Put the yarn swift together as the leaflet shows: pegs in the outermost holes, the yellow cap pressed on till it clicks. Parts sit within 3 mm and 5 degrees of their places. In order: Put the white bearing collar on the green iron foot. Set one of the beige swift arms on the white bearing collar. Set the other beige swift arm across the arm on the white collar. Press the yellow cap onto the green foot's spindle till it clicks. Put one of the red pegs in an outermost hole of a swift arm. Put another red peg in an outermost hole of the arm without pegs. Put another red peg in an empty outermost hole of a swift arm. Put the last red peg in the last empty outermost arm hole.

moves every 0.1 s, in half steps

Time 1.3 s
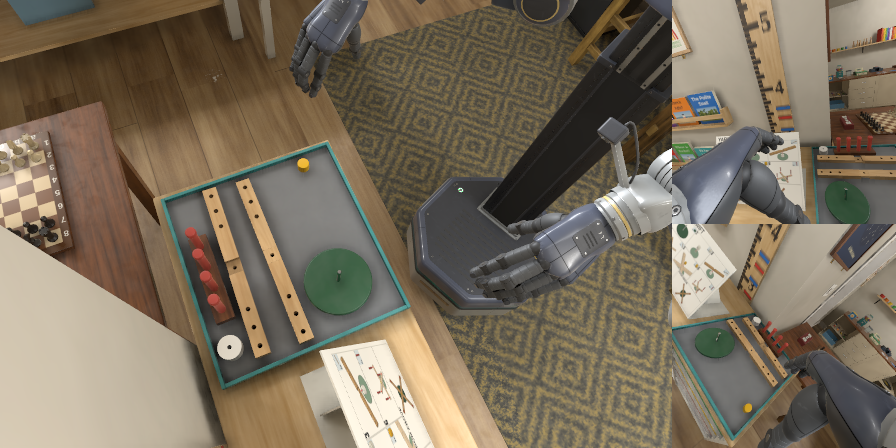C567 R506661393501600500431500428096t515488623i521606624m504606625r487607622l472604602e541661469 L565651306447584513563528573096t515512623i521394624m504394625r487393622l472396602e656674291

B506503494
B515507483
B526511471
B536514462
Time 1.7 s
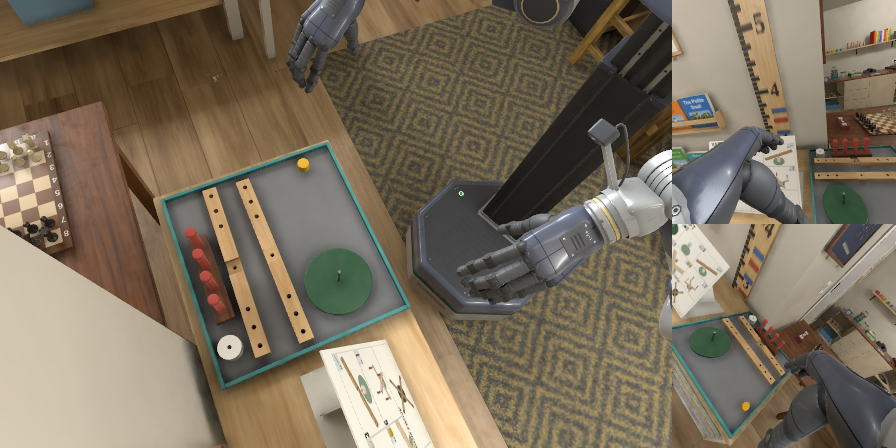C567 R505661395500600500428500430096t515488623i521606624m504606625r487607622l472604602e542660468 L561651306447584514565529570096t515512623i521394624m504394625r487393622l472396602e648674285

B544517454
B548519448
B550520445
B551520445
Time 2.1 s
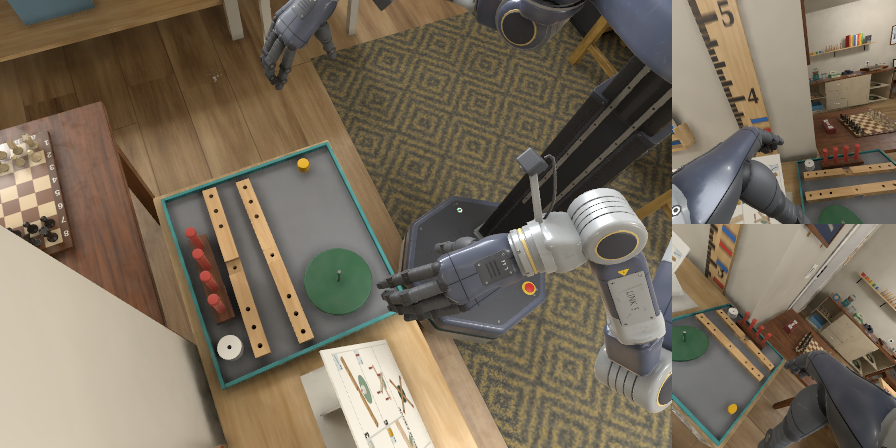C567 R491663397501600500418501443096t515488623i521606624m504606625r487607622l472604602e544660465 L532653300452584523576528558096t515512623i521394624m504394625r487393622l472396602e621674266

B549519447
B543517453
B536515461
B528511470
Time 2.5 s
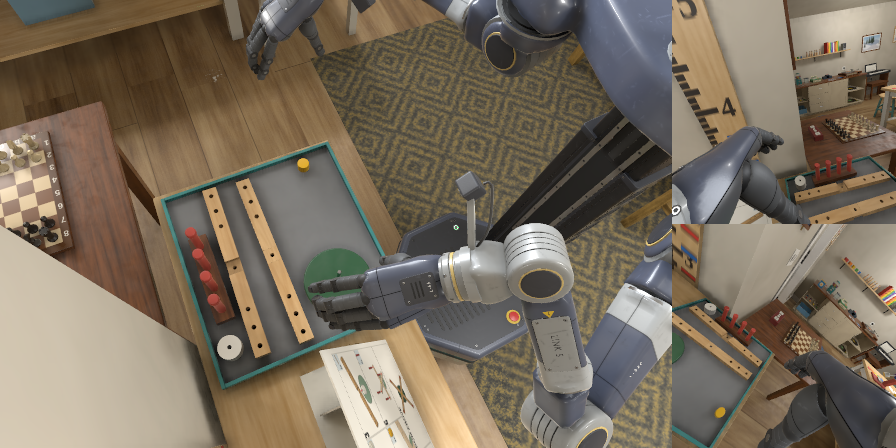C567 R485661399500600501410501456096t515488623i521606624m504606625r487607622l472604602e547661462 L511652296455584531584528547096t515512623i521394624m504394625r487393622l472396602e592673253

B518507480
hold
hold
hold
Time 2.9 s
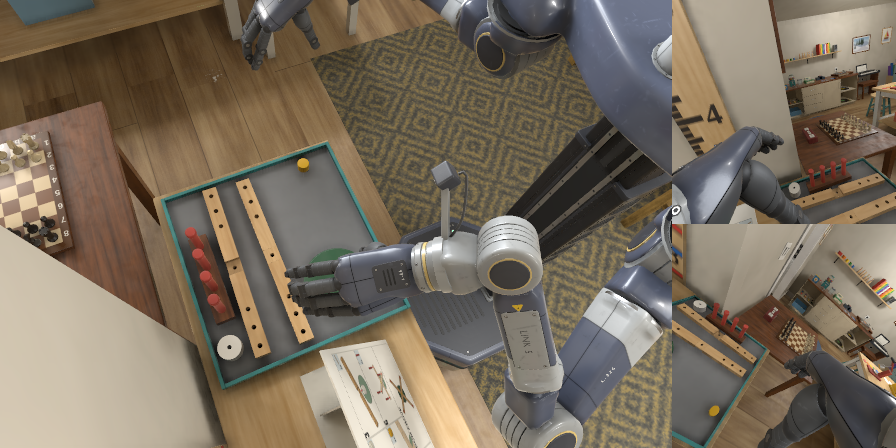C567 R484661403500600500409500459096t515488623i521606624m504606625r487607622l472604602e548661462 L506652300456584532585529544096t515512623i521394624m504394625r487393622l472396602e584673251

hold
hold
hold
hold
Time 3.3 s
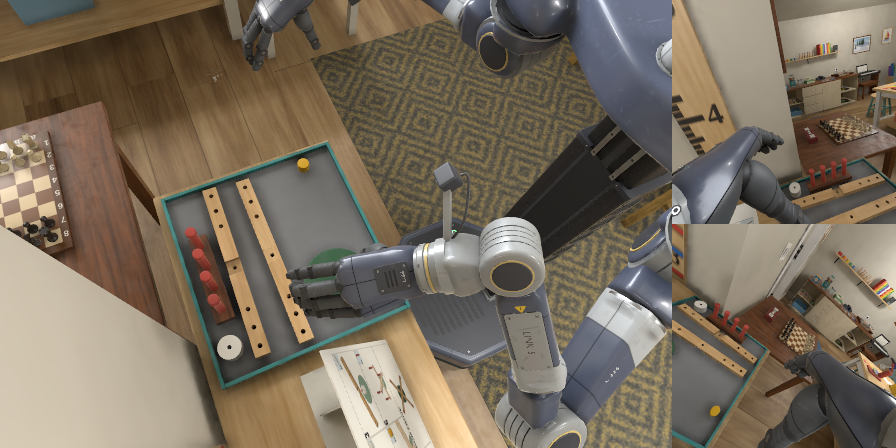C567 R484661402501600500409500459096t515488623i521606624m504606625r487607622l472604602e548661461 L506652299456584532585528544096t515512623i521394624m504394625r487393622l472396602e585673251

hold
hold
R506500500 L506500500
L504502498
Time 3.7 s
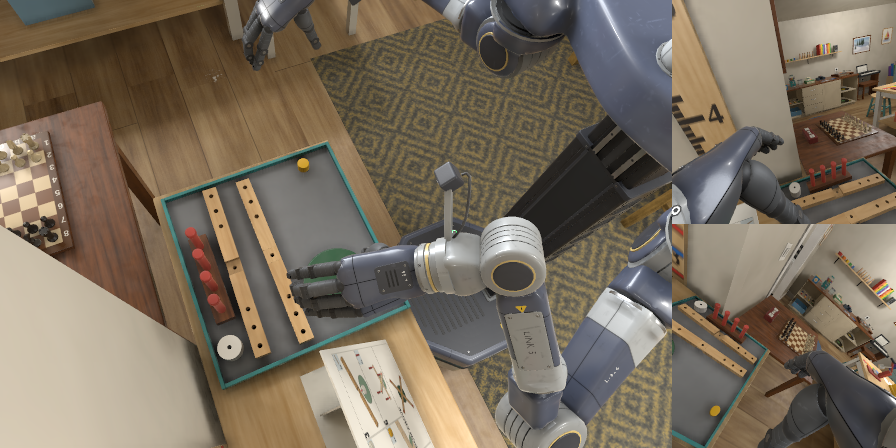C567 R484661402500600500409500459096t515488623i521606624m504606625r487607622l472604602e548661461 L506652300456584532585529544096t515512623i521394624m504394625r487393622l472396602e585673251

Rr500499500
Ri501500500m501500500r500480501l501492504
Ri502500500m502500500r501448487l503463506
Rr502437457l507439486
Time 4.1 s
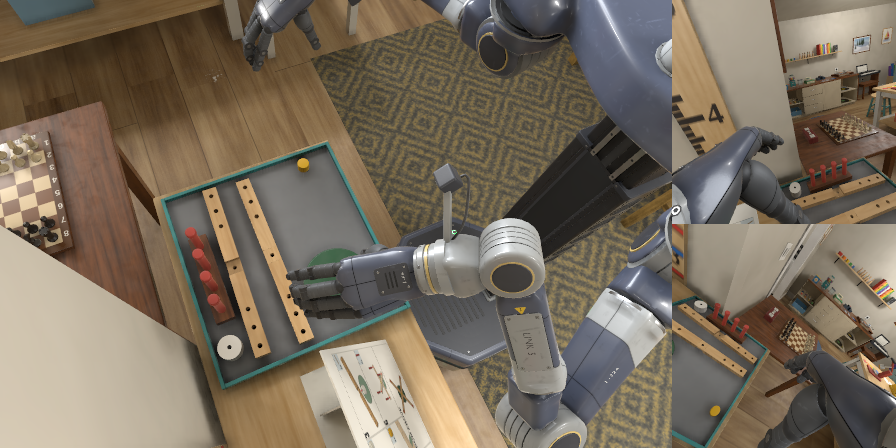C567 R484661402500600500409500459096t515488623i522605624m505606625r488584622l473593607e548661461 L506652299456584532585529544096t515512623i521394624m504394625r487393622l472396602e585673251

Ri502500500r502456447l506444457
Rr502484459l505472452
Rr501498486l501496471
Rr500500498l500501493
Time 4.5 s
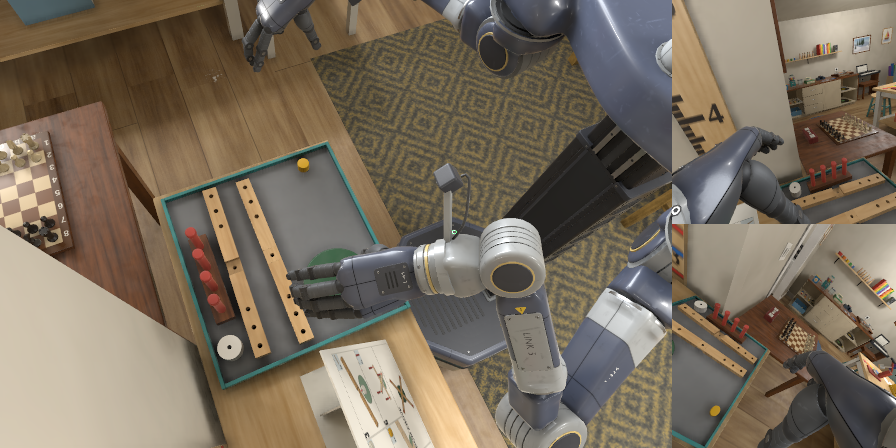C567 R484661402500600500409500459096t515488623i524605624m506606625r490540569l479539562e548661461 L506652299456584532585529544096t515512623i521394624m504394625r487393622l472396602e585673251

R504502498t500504501i500493501m500496500r500500497l500500497 L506502500
R501506490t500512501i500485501m500488500l500500498 L512508495
R500512476t500511501i500486501 L521516488
R496522452502496502500t500513500i500489500m500488500 L538530475502500496500
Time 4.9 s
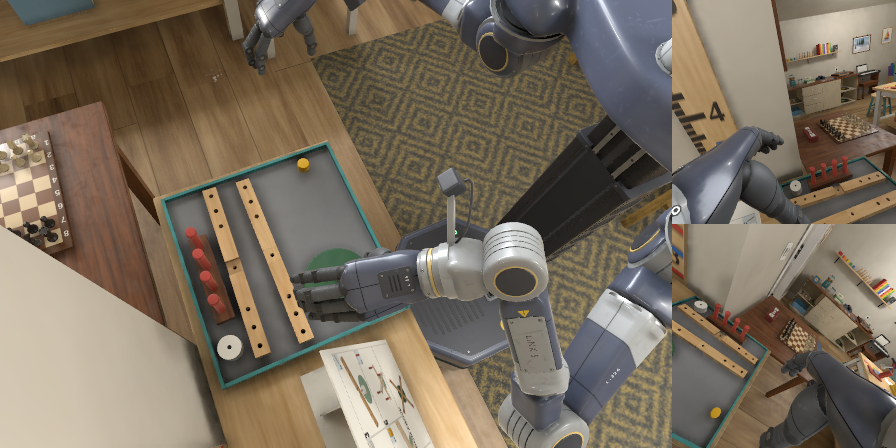C567 R484663400500600500409500459082t515498624i524592626m506597625r490540566l479539560e547661460 L508654298456584532585529544096t515512623i521394624m504394625r487393622l472396602e587676250

R492532432502490504500t500512500i500491500m500488500 L553544463503502494500
R489540419505484508500t500507500i500496500m500489500 L562554455505502490500
R487544411507476511500t500507500i500496500m501495500e448510454 L568558450505502488500e578552496
R488546409507472511500t500502500i500499500m501500500e450510452 L570560450505502488500
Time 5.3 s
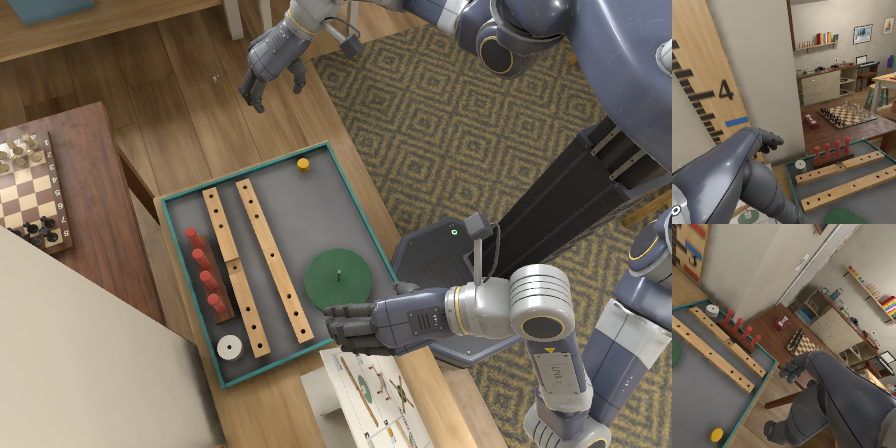C567 R480671383495600504415498448062t515508624i524585626m506584625r490540566l479539560e539664454 L521665289462586535587521544096t515512623i521394624m504394625r487393622l472396602e603687249

R489546411507470511500t500509500i500495500m500498500r500501499l500500499e449514446 L570560450505502486500
R489546411507470513500t500501500i500499500m500498500r500501500l501500500e451516444 L570562452505504486500
R487546411505470514500t500508500i500496500m500495500r500500499l500500499e453514440 L568562452505504486500
R487546411505470514500t500498500i500501500m500499500r500500501l500500501e455512438 L568562450507502485500
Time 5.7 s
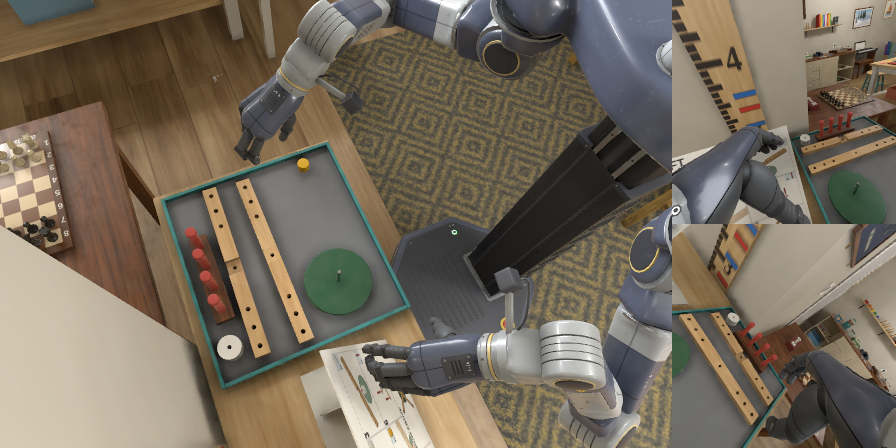C567 R476681363485599507429494430055t515513624i524582626m506583625r490541566l479539559e531667445 L536679278471588539590511543096t515512623i521394624m504394625r487393622l472396602e622699254

R487548411507470513500t500498500e456510435 L568562450505502486500
R487548411507470513500e458508431 L564556454503502488500
R487546411507470513500 L557550461503502492500
R487546413507470513500r500500499 L542538472501502494500
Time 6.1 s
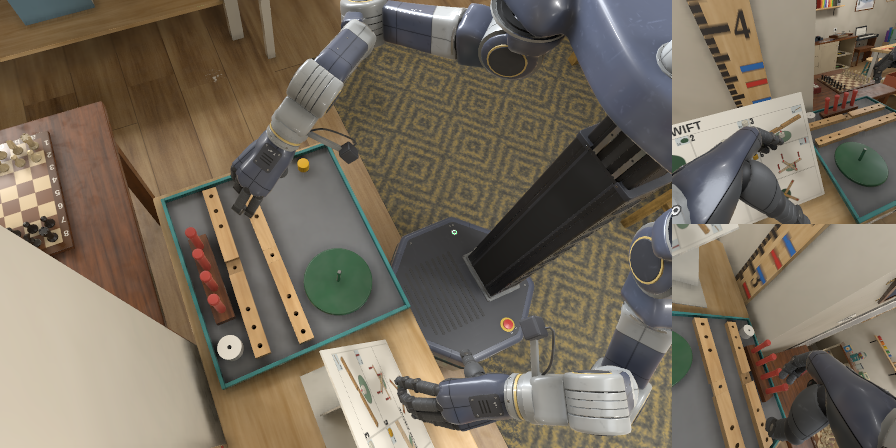C567 R473692343474596508448493415056t515511624i524582626m506582625r490540567l478539560e524669433 L550691268479588543591502542096t515512623i521394624m504394625r487393622l472396602e635708266

R487548413505470514500 L527524482
R485548413505470514500 L513510493
R485548413507472513500e471498420 L506504500
R487548413507470513500e475496416 L504502502500500500500
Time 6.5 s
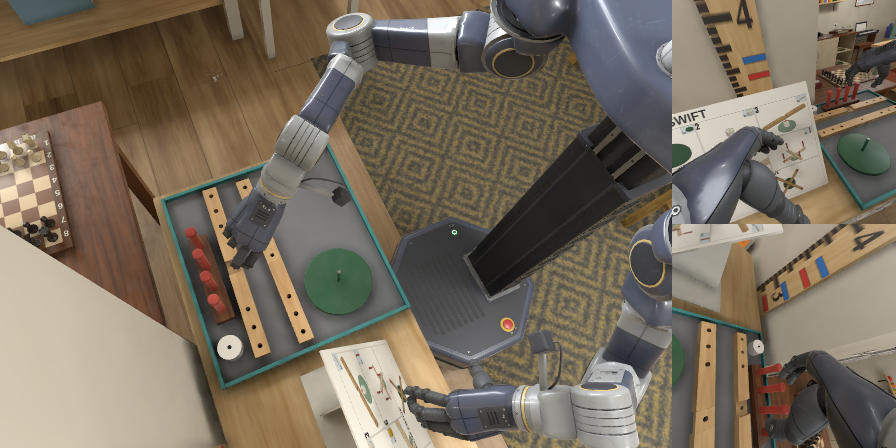C567 R469702323463593506469494405057t515511624i524583626m506583625r490540566l478539560e519670419 L553694266481588543591500541096t515512623i521394624m504394625r487393622l472396602e637710269

R487546415507470513500e481498411
R487548415505470512500e484498407
R487548415505470512500
R487548417505474512500
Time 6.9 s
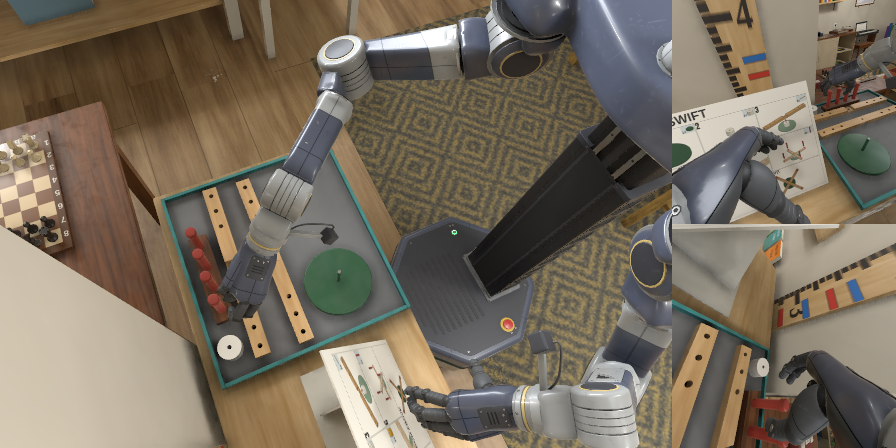C567 R465712305455589503490498401057t515511624i524583626m506583625r490540566l478539560e516670403 L553694266481588543591500541096t515512623i521394624m504394625r487393622l472396602e637710269

R487548419503480510500
R488550431502488506500
R491546445
R495536466498498500500
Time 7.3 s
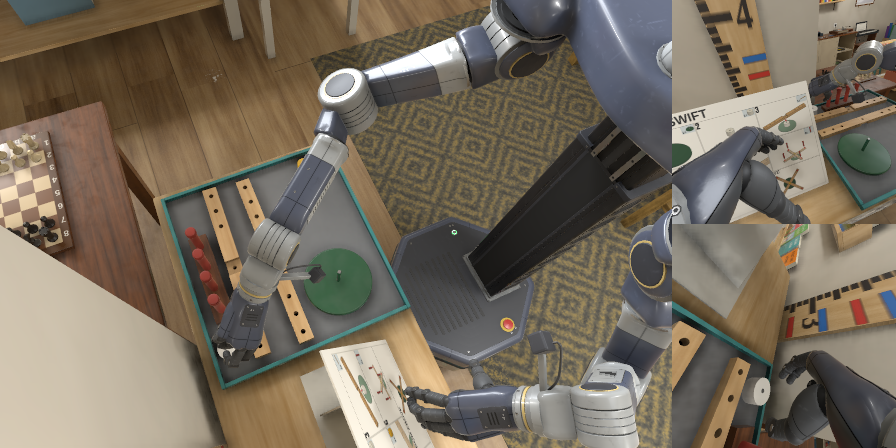C567 R461724286450587500503501400057t515511624i524583626m506583625r490540566l478539560e518671385 L553694266481588543591500541096t515512623i521394624m504394625r487393622l472396602e637709269

R499524488
R502510502
R506502505
hold
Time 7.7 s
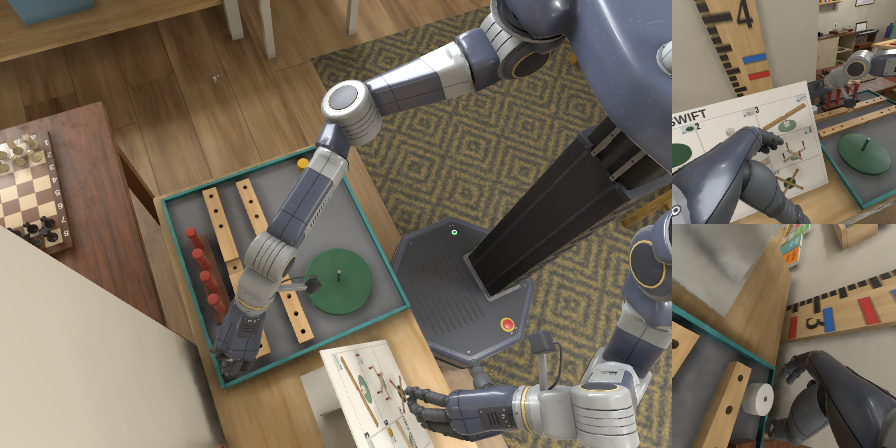C567 R460728283451587499504500400057t515511624i524583626m506583625r490540566l478539560e519672381 L553694266481588543591500541096t515512623i521394624m504394625r487393622l472396602e637709269

hold
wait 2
L504502504
L506502503
hold
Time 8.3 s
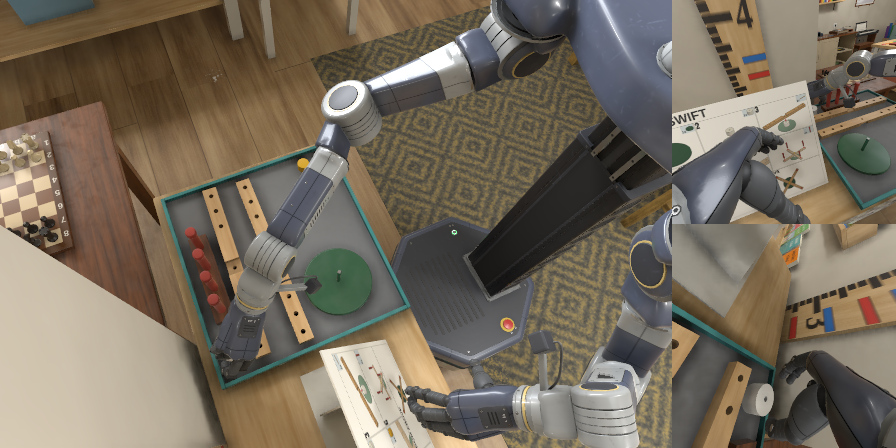C567 R460728283451587498504500400057t515511624i524583626m506583625r490540566l478539560e519672381 L553694266481588543591500541096t515512623i521394624m504394625r487393622l472396602e637710270

hold
hold
R505508508500502502500
R503522510
R505530510
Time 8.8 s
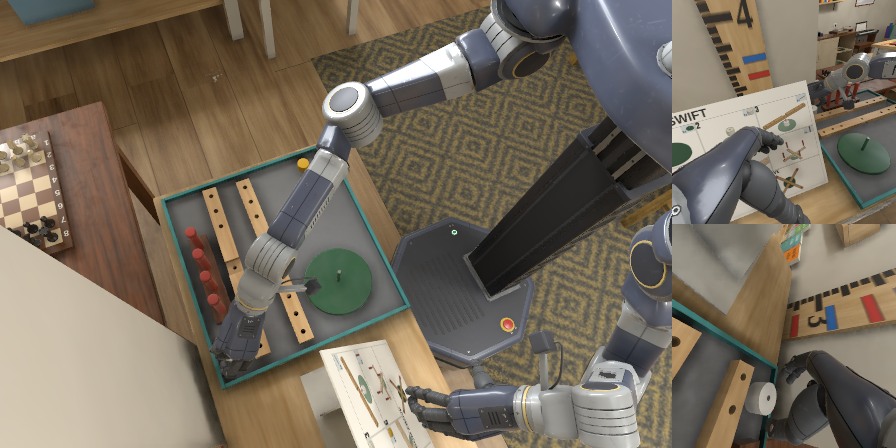C567 R460730283450587499503500400057t515511624i524583626m506583625r490540566l478539560e520673381 L553694266481588543591500541096t515512623i521394624m504394625r487393622l472396602e637710270

R503530508t500504500i500496500m500496500
R505526508t500505500i500495500m500495500
R507520507t500505500i500495500m500495500
R509508507t500504500i500495500m500495500
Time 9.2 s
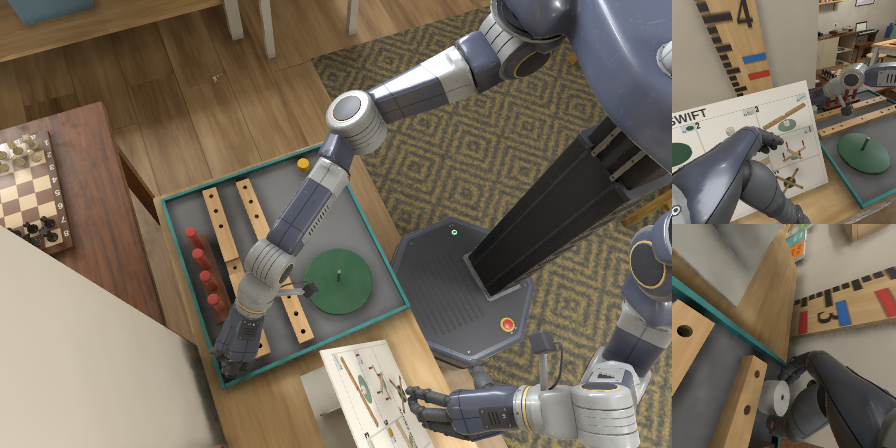C567 R459736284450587499503500400049t515515624i524579626m506579625r490540566l478539560e522675378 L553694266481588543591500541096t515512623i521394624m504394625r487393622l472396602e637710270

Rt500504500i500494500m500495500
Rt500504500i500494500m500495500
Rt499500500i500499500m500495500
Rt500501500i500498500m500499500
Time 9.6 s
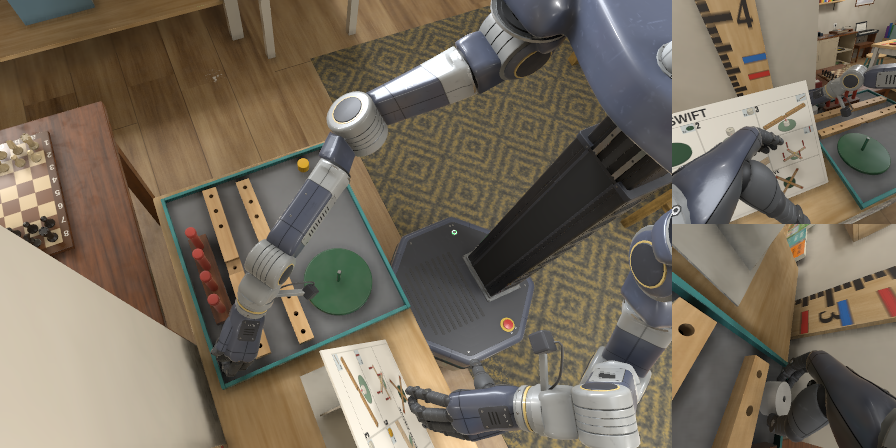C567 R459737283450587499503500400043t515516625i524574626m506573626r490540566l478539560e522676378 L553694266481588543591500541096t515512623i521394624m504394625r487393622l472396602e637710270

Rt501510499i499495499m500496499r500500499l500500498
Rt502520496i499490498m500493497r500500497l501500497
Rt502525494i499488497m500490496
Rr500500497l501501497
Rt501524494i499486497m499488497r500500497
Rl501500498
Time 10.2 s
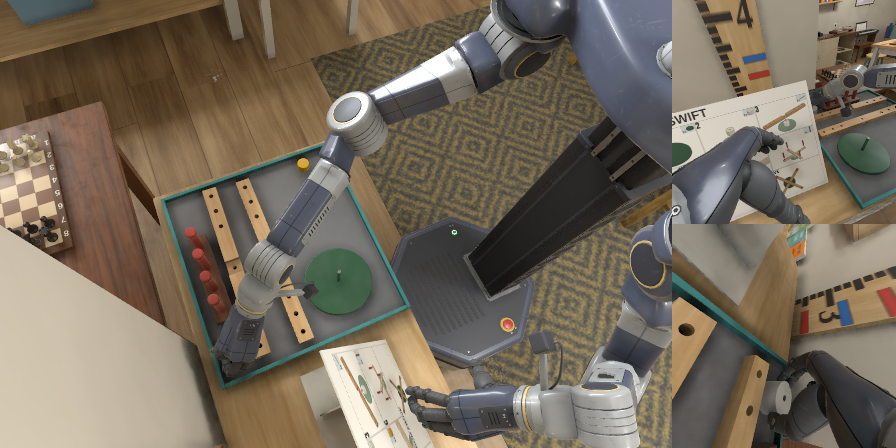C567 R459738283450587499503500400039t515519624i524573625m507573625r490540562l479540556e522676378 L553694266481588543591500541096t515512623i521394624m504394625r487393622l472396602e637710270

Rr500500497l500500498
R511494509
R511494511t502524494i498487497r500501497l500500498
hold
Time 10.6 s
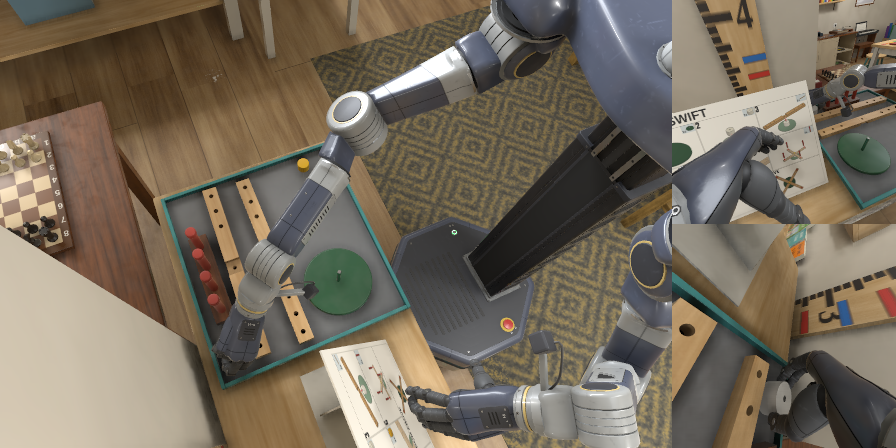C567 R459737284450587499503500400039t515519624i524573625m506572625r490540559l479540554e522676379 L553694266481588543591500541096t515512623i521394624m504394625r487393622l472396602e637710270

Rr500501498l500501498
hold
hold
R511484507r499501499l500501499
R511470507
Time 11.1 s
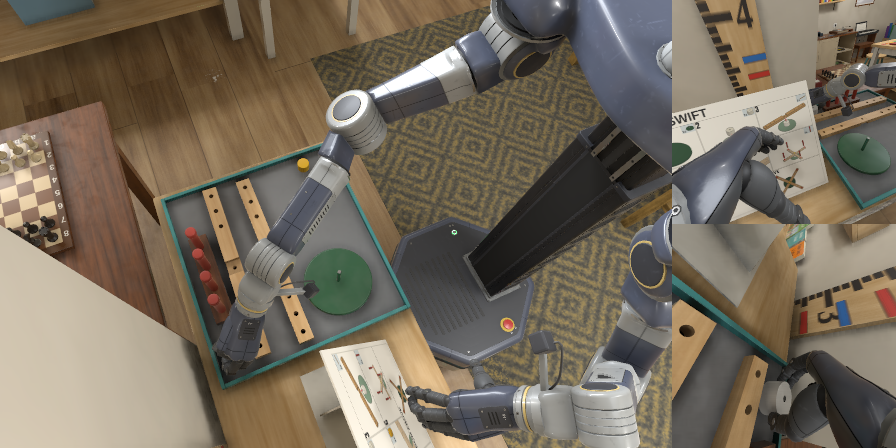C567 R459736284450587499503500400039t515519624i524573625m506572625r490542557l478541552e522676379 L553694266481588543591500541096t515512623i521394624m504394625r487393622l472396602e637710270

R519450512e492480499
R532438521500502502500e486478519
R551438534500504502500e485484535 L504500504
R566444543500506500500e490492543
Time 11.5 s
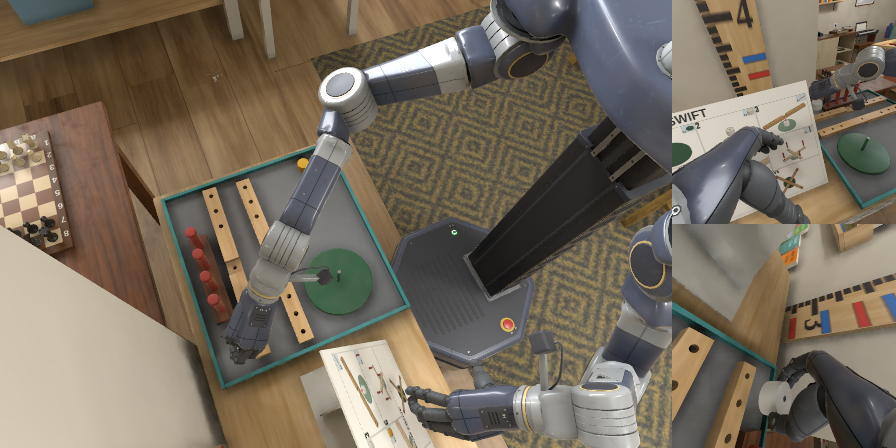C567 R466723289449586499501500400039t515519624i524573625m506572625r490542556l478542551e518672389 L553694266481588543591500541096t515512623i521394624m504394625r487393622l472396602e637710270

R574450550500510498500e496500545
R581458551502510498500e499502540
R585466553502510500500e503506536
R585470553502510500500e505510532
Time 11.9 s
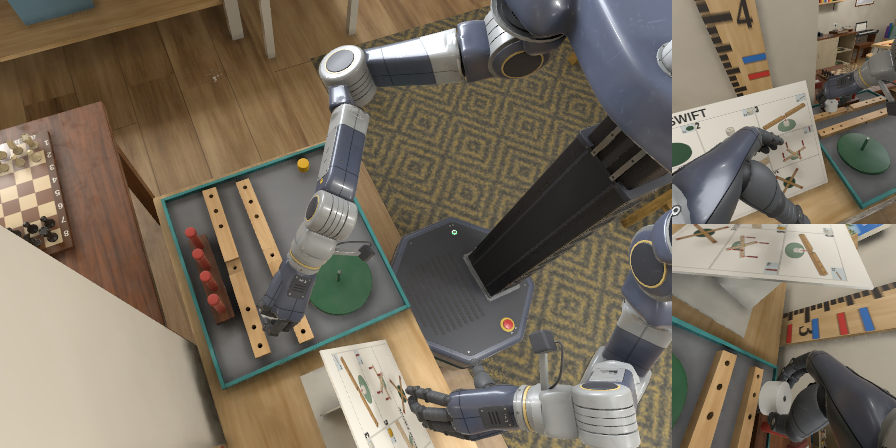C567 R481714299449586502494499400039t515519624i524573625m506572625r490542556l478542551e517673402 L553694266481588543591500541096t515512623i521394624m504394625r487393622l472396602e637710270

R587478555502510498500e506510530
R589486557502510498500
R589494557502510498500
R589506557502508498500
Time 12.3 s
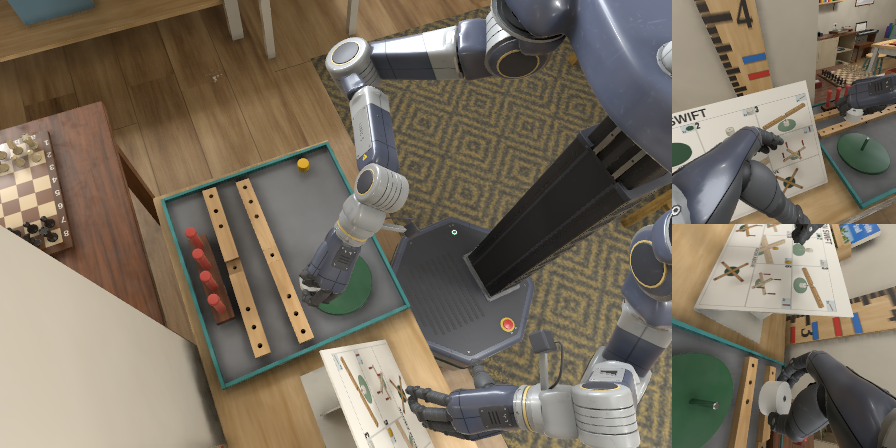C567 R501710312450586506486499401039t515519624i524573625m506572625r490542556l478542551e521677412 L553694266481588543591500541096t515512623i521394624m504394625r487393622l472396602e637710270

R581516551502506500500
R568524543e517522517
R545528528e511512511
R521526514
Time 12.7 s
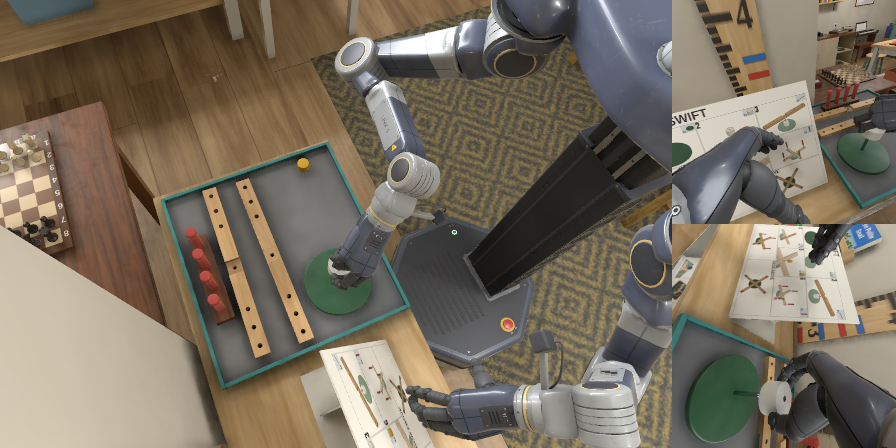C567 R513714320450586508484499401039t515519624i524573625m506572625r490542556l478542551e525683418 L553694266481588543591500541096t515512623i521394624m504394625r487393622l472396602e637710269

R510518505
R504508502
hold
hold
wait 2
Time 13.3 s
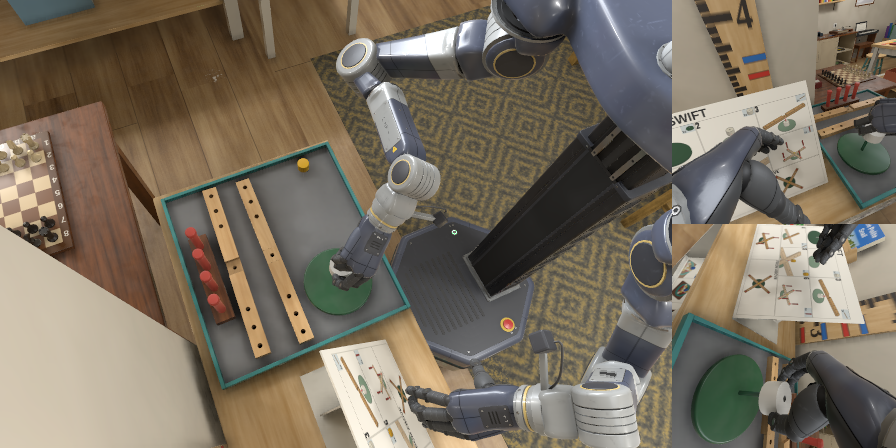C567 R513716320450586508484500401039t515519624i524573625m506572625r490542556l478542551e526684418 L553694266481588543591500541096t515512623i521394624m504394625r487393622l472396602e637710269

R504502502
R504504502
hold
R504502502
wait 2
R504504500
R502506500
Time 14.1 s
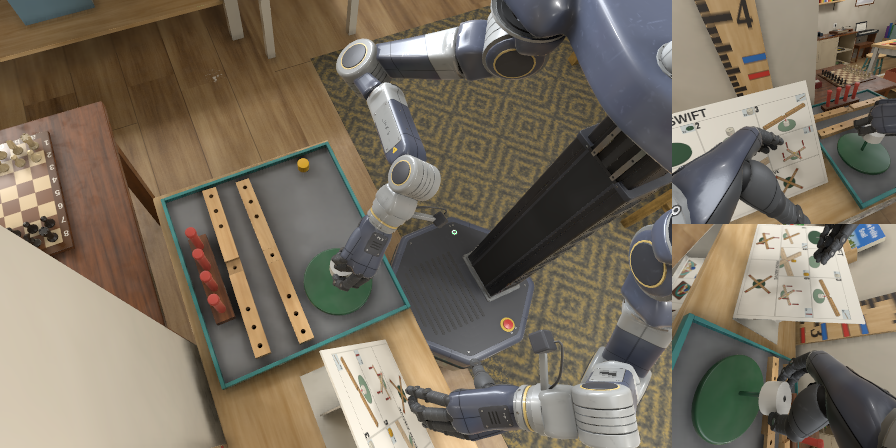C567 R514716320450586508484500401039t515519624i524573625m506572625r490542556l478542551e526685418 L553694266481588543591500541096t515512623i521394624m504394625r487393622l472396602e637710269

R500508500
R500510500
R502510500500502498500
R502510500
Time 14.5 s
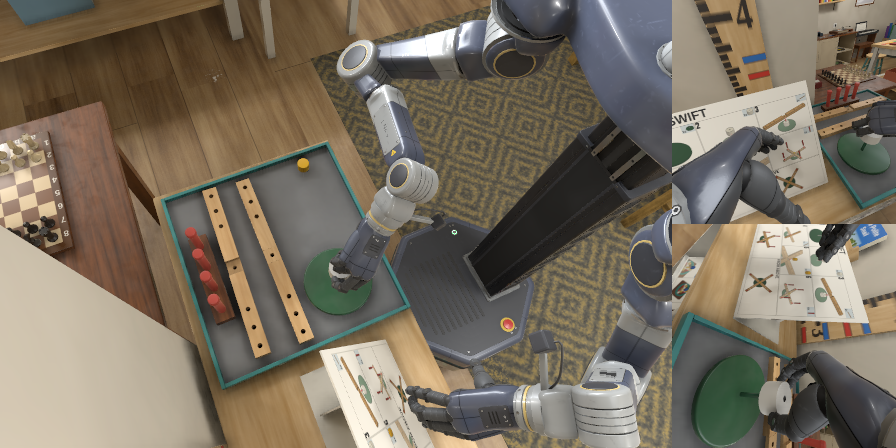C567 R513718320451587508483500401039t515519624i524573625m506572625r490542556l478542551e527685418 L553694266481588543591500541096t515512623i521394624m504394625r487393622l472396602e637710269

R502508502500500500500
R502506502
hold
R506502500
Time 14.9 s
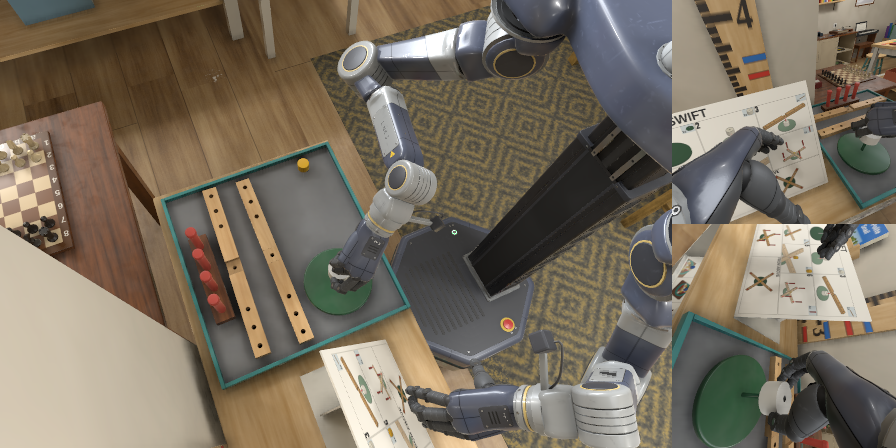C567 R513719320451587508483500401039t515519624i524573625m506572625r490542556l478542551e527686418 L553694266481588543591500541096t515512623i521394624m504394625r487393622l472396602e637710269

R506502501
R506502503
R504502504
R502502504
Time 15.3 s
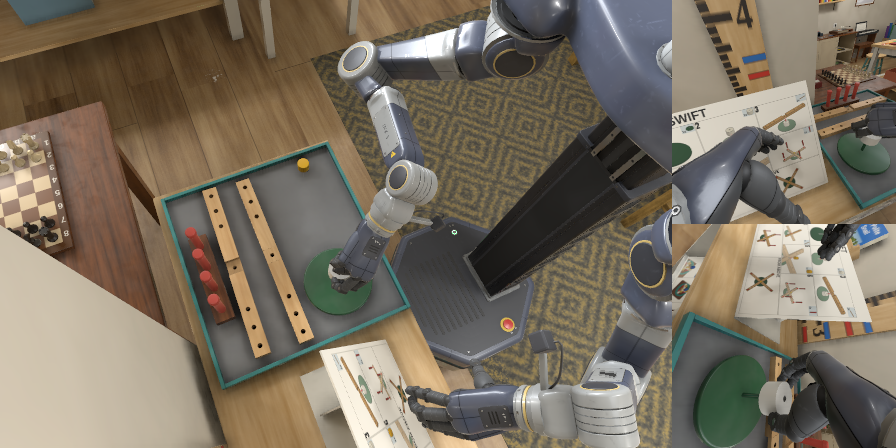C567 R513719320451587508483500401039t515519624i523573625m506572625r490542556l478542551e527686418 L553694266481588543591500541096t515512623i521394624m504394625r487393622l472396602e637710269

R502504504
R504506502
R504508502
R504510502
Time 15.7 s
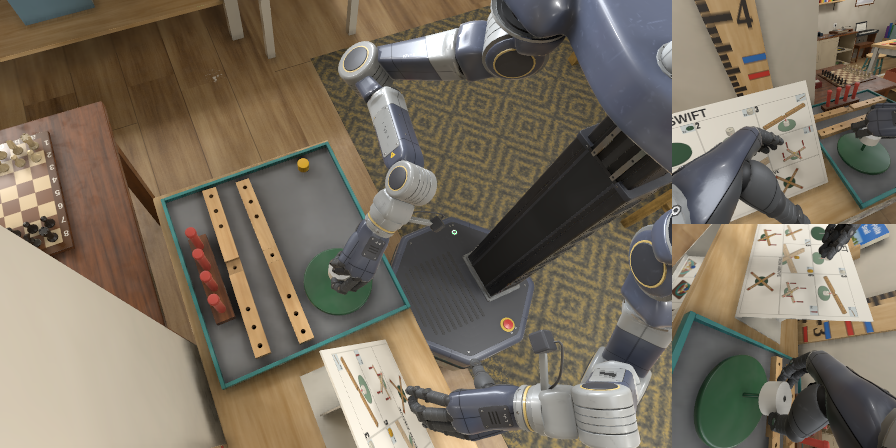C567 R513720320451587508483500401039t515519624i523573625m506572625r490542556l478542551e528686418 L553694266481588543591500541096t515512623i521394624m504394625r487393622l472396602e637710269

R504512502
R504512502
R504512502
R504514502
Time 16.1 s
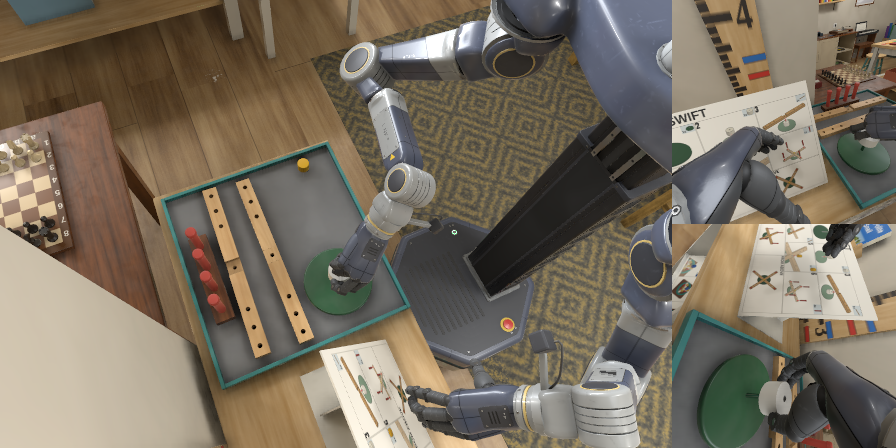C567 R513722320451587508483500401039t515519624i523573625m506572625r490542556l478542551e528687418 L553694266481588543591500541096t515512623i521394624m504394625r487393622l472396602e637710269

R504514502
R504512502
R504512502t503524494m500488496r500501499
R504512502
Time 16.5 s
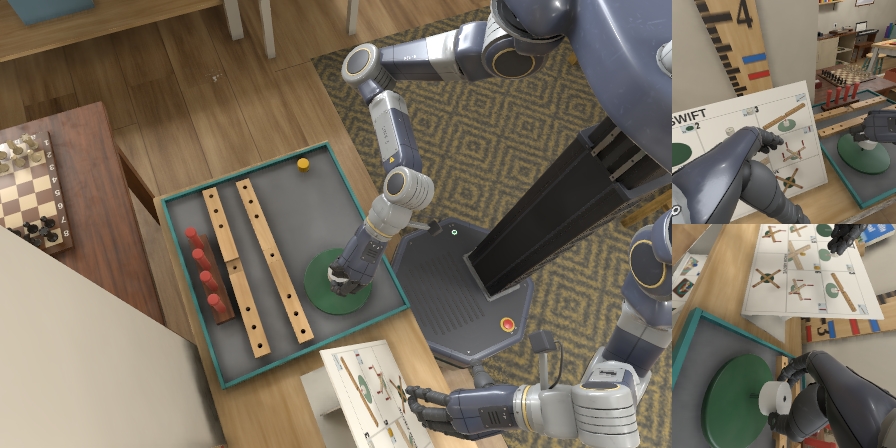C567 R513724320451587508483500401039t515519624i523573625m506572625r490542556l478542551e529688419 L553694266481588543591500541096t515512623i521394624m504394625r487393622l472396602e637710269

R504512504
R504514504
R504514502
R504512502
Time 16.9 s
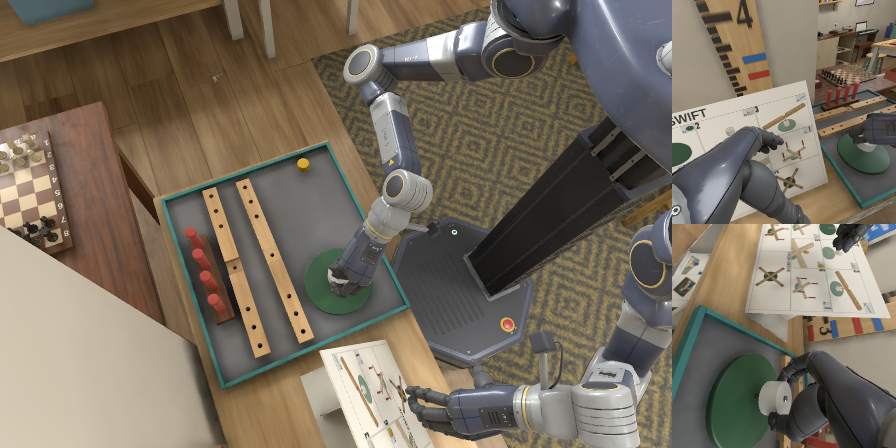C567 R513727320451587508483500401039t515519624i523573625m506572625r490543556l478542551e530689419 L553694266481588543591500541096t515512623i521394624m504394625r487393622l472396602e637710269

R504512502
R504512502
R504512502
R504512502
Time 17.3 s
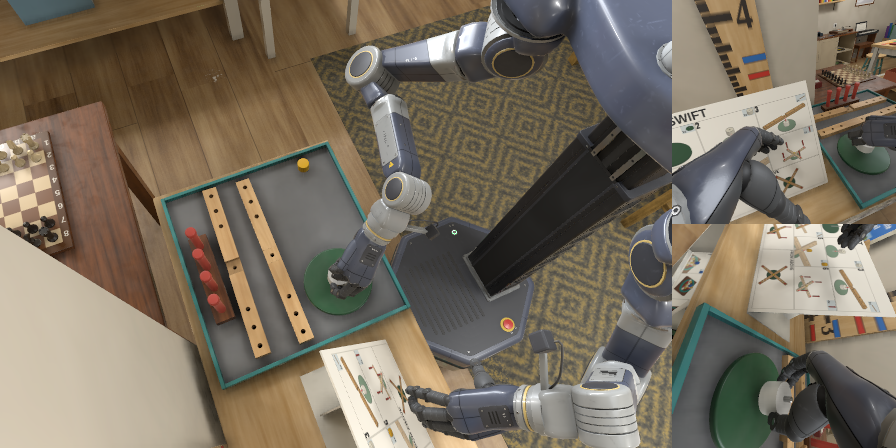C567 R513729320451587508483500401039t515519624i523573625m506572625r490543556l478542551e531690419 L553694266481588543591500541096t515512623i521394624m504394625r487393622l472396602e637710269

R504514504e491492493
R504514504
R504512502
R504512502
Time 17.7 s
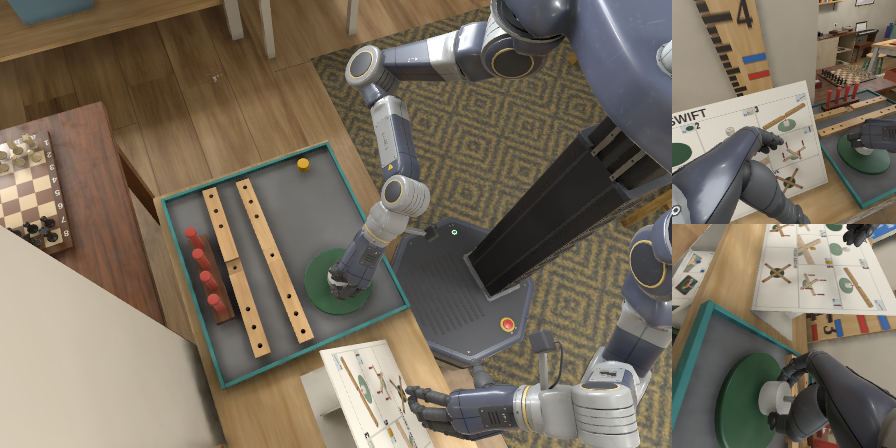C567 R513732320451587508483500401039t515519624i523573625m506572625r490543556l478542551e532691420 L553694266481588543591500541096t515512623i521394624m504394625r487393622l472396602e637710269

R504512502
R504512502
R504510504
hold
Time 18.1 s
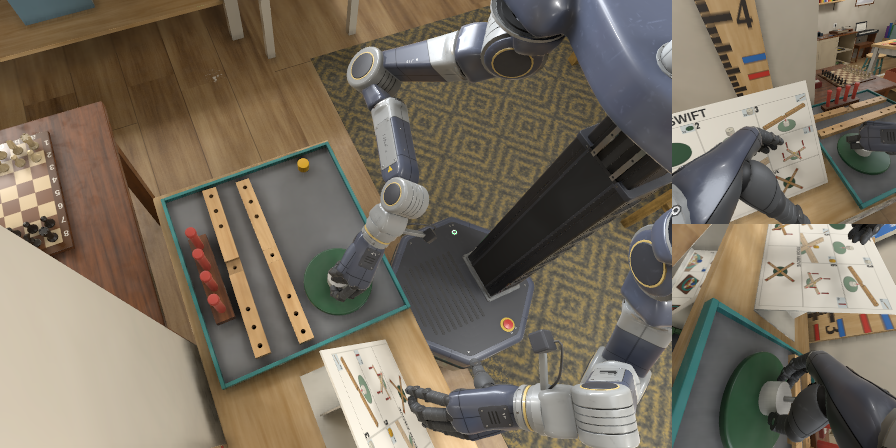C567 R513734320451587508483500401039t515519624i523573625m506572625r490543556l478542551e532691420 L553694266481588543591500541096t515512623i521394624m504394625r487393622l472396602e637710269

hold
Rt502518496i499490498m500491497
Rt501506499i500497499m500497499
R504500502t500499500i500501500m500501500
Rt500498500i500502500m500502500
Rt500497500i500503500m500503500
Rt500496500i500504500m500504500
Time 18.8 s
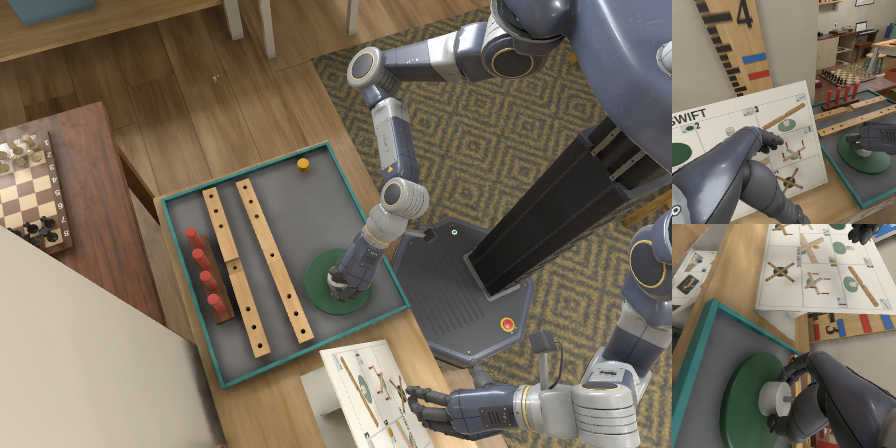C567 R513734320451587508483500401044t515516624i524575625m506575625r490543556l478542551e532691420 L553694266481588543591500541096t515512623i521394624m504394625r487393622l472396602e637710269

Rt500494500i500507500m500508500r500500503l500499501
Rt500496500i500506500r500499504l501498505
Rr500498507l500499504
Rr500499504l500499503
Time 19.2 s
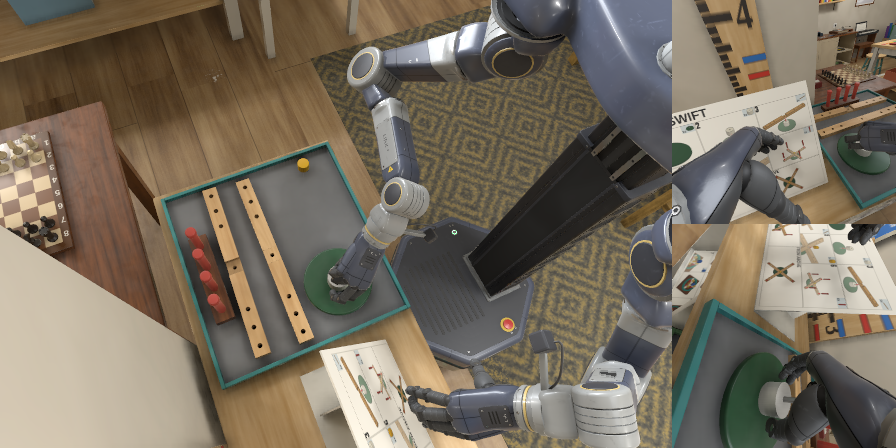C567 R513734320451587508483500401056t515511624i524582625m506582626r490542560l478540555e532691420 L553694266481588543591500541096t515512623i521394624m504394625r487393622l472396602e637710269

R502496504r500501503l500500502
R504486504r500500502
R506466501r500500502l501500502
R508444501
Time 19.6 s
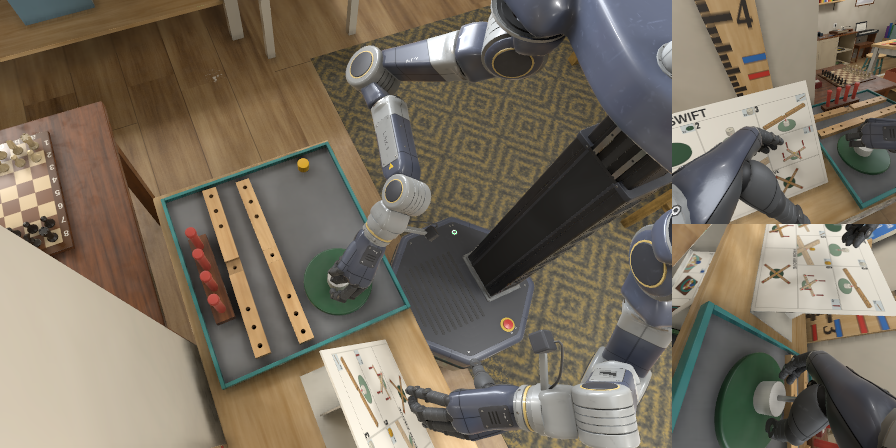C567 R513730320451587508483500401057t515511624i524582625m506583625r490541564l478540557e531690419 L553694266481588543591500541096t515512623i521394624m504394625r487393622l472396602e637710269

R494436504496504498500t500506500i500495500m500495500r500499502l501499503
R471442510489512493500r500499502
R453458518485520487500i500495500m500495500
R448474520481522486500t500501500i500499500m500499500e501492518
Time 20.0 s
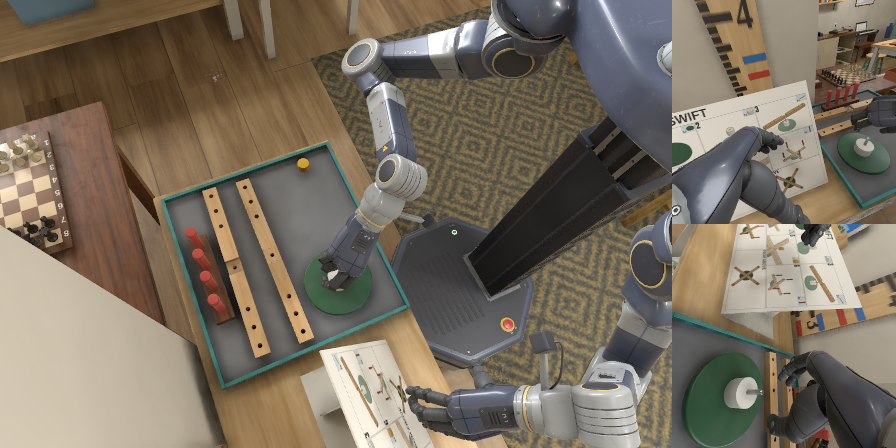C567 R508717321456590506475494403047t515516624i524577625m506578626r490540566l479539560e529687421 L553694266481588543591500541096t515512623i521394624m504394625r487393622l472396602e637710269

R447486518479524486500t501509499i500496499m500495499r500500499l500501499
R447492518481524486500t500502500i500498500m500498500r500499500l500501500
R449496518481522486500t501510499i500494500m500494499r500500498l500501498
R447496518479522486500t500497500i500501500m500501500r500500501l500500501
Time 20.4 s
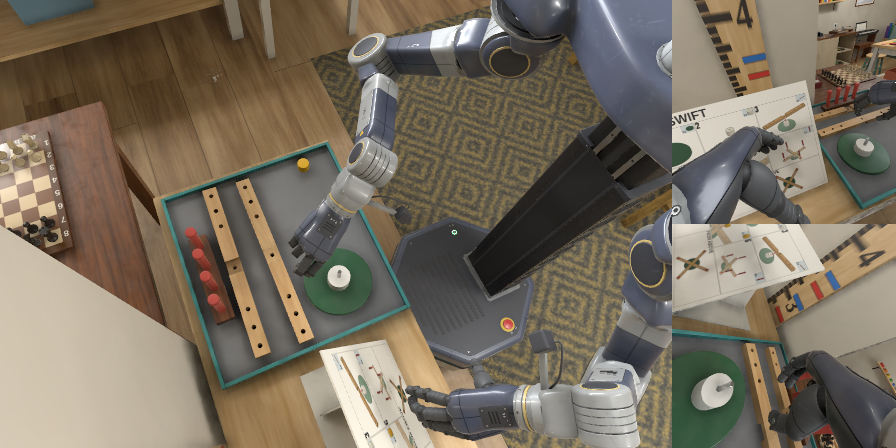C567 R496715325467595498457484411039t515521624i524574625m506574625r490540565l479540559e533689426 L553694266481588543591500541096t515512623i521394624m504394625r487393622l472396602e637710269

R448498520479524486500
R448500520481524488500i500503500
R448502520481524488500e497500492
R449502518479524486500
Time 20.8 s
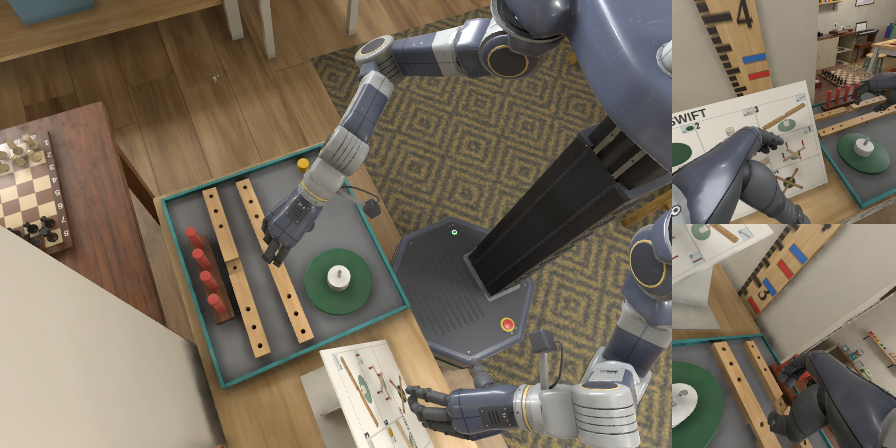C567 R483714328477597489439477424043t515518624i524576625m506576625r490540566l479539560e536691428 L553694266481588543591500541096t515512623i521394624m504394625r487393622l472396602e637710269

R449504518479524486500
R450506520479522486500
R450508520481522486500
R449510518481524488500
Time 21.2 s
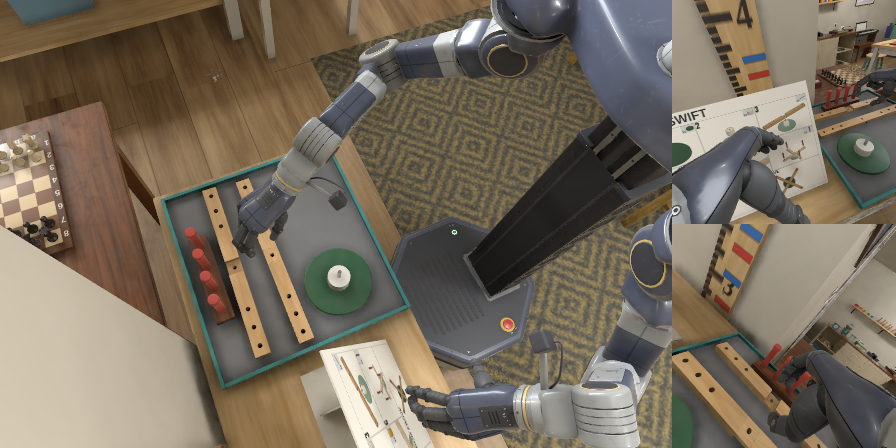C567 R471715332485596477424474440043t515518624i524576625m506576625r490540566l479539560e538694427 L553694266481588543591500541096t515512623i521394624m504394625r487393622l472396602e637710270

R451514518479524488500
R451520518479524486500
R453530518483520487500
R457546516487516491500e480492478
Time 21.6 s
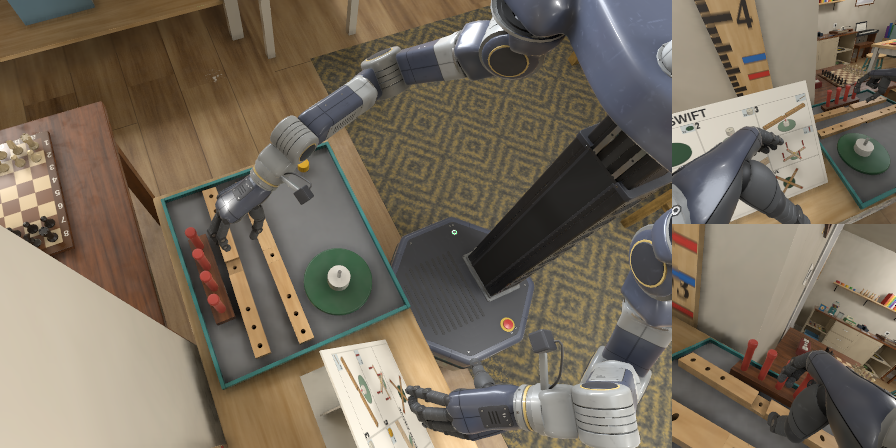C567 R460719335491593465412475458043t515518624i524576625m506576625r490540566l479539560e539696425 L553694266481588543591500541096t515512623i521394624m504394625r487393622l472396602e637710270

R467550511492510495500
R484538505496504498500
R498524500
hold
